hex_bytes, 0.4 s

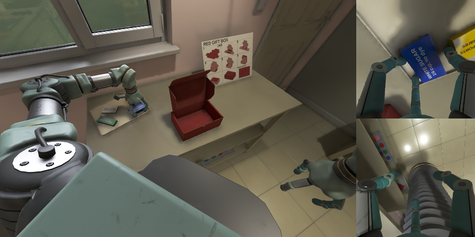R 398 466 83, 0 100 0, -42 0 -91, 85, tips 0 -51 147, 44 25 146, -43 25 146. L -238 574 517, 0 100 0, -64 0 77, 74, tips 0 73 147, 27 -16 147, -27 -16 147. Base. Head 27 52. Camera 595, 0 79 62, 100 0 0

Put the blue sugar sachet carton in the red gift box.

80080080080080080067480080080080080080080080080080080080080080080087B800788819800800800800800800800800800800800
